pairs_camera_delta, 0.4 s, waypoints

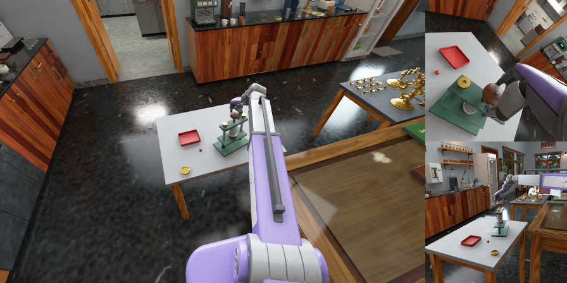R 127 -155 1006, 0 66 75, -56 -62 55, 25, tips 15 16 122, 16 77 123, 6 34 82, -8 30 74, -17 31 66. Base. Head -12 49. Camera 920, 0 -66 -76

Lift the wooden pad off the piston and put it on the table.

position x=-4 y=-28 z=-38 grip=-16 thumb thumb_x=+0 thumb_y=+17 thumb_z=-3 index index_x=+1 index_y=-17 index_z=-2 middle middle_x=+0 middle_y=-2 middle_z=-7 ring ring_x=+0 ring_y=-1 ring_z=-5 little little_x=+1 little_y=-1 little_z=-7 | base forward=+0 left=+0 turn_left=+0.0
